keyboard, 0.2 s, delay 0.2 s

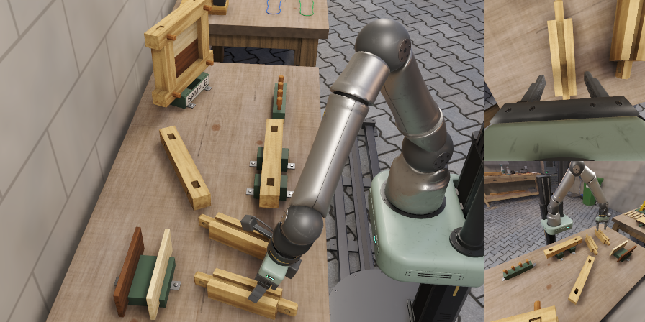R 44 920 685, -31 94 12, 36 0 93, 74. Base. Camera 1006, 0 65 76, 100 0 0

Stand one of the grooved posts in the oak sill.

> a5 f24 w2
